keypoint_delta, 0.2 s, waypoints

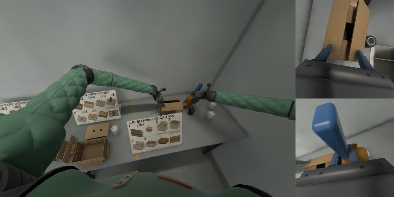R 444 655 676, -19 57 80, 98 17 10, 22. L 149 747 632, 54 84 6, 11 0 -99, 78. Base. Camera 1673, 0 74 67, 100 0 0

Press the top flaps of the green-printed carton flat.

R492499498522503502479495498 L501517499498500504500500495 B500500500
